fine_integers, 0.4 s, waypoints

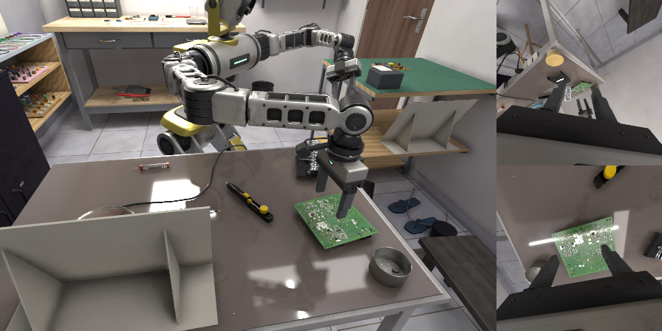R 565 -302 824, 0 0 -100, -76 64 0, 80. L 435 170 895, 34 -62 -71, 90 0 44, 48. Base. Camera 654 -812 1242, -43 70 -57, 84 54 3
56537,-30152,82448,13238,-28452,-10,7964,43542,17030,89451,18030,15304,-1986,4848,0,0,0

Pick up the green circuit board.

56496,-30377,82455,13239,-28471,-7,7964,43573,16904,89451,18094,15225,-2031,4848,-2,-1,558
